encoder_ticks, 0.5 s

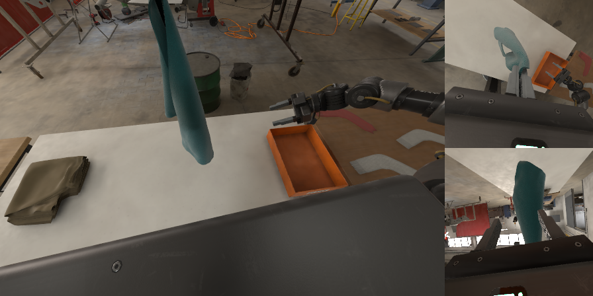R joints 83 74 -102 105 -22 35 53, 499 -312 336, 22 86 -46, -97 21 -8, 70. L joints 152 -3 -122 68 -71 61 -11, 519 30 722, 20 -13 -97, 14 -98 15, 3. Torso joints 916. Base. Head -12 58. Camera 118 -15 777, 52 -11 -85, -21 -98 0
2992,2891,883,3242,1792,2445,2652,70,3778,2019,664,2825,1238,2745,1928,3,916,0,0,2048,1912,2707

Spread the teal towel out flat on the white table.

2991,2891,883,3241,1793,2445,2651,70,3772,2020,674,2814,1218,2745,2144,0,916,0,0,2048,1913,2707
